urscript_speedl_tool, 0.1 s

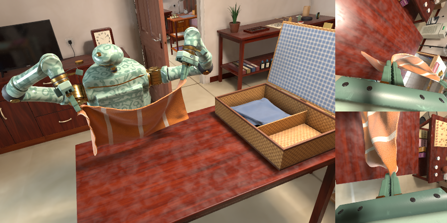R -440 465 874, 34 91 -24, 49 -39 -78, 3. L 31 456 1075, -29 83 -47, -69 -52 -50, 3. Base. Camera 1596, -5 51 86, 99 10 0

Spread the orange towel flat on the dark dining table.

speedl(in_tool([-0.054, -0.043, -0.096, -0.05, 0.08, 0.28]), a=5) # right
rq_move(251) # right
speedl(in_tool([0.022, -0.011, -0.017, -0.01, 0.03, 0.22]), a=5) # left
rq_move(252) # left
set_base([0.000, 0.000, 0.00])
